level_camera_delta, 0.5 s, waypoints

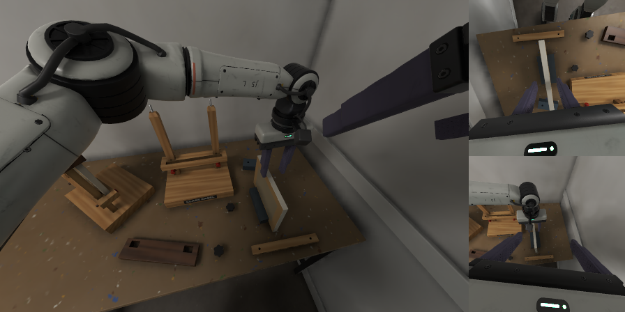R 188 107 157, 2 77 64, 100 0 -4, 128. L 119 372 309, 0 100 0, -97 0 -23, 50. Base. Head 2 45. Camera 1349, 0 71 71, 100 0 0

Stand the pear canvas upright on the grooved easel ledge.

R500500500 L498551499500500500500
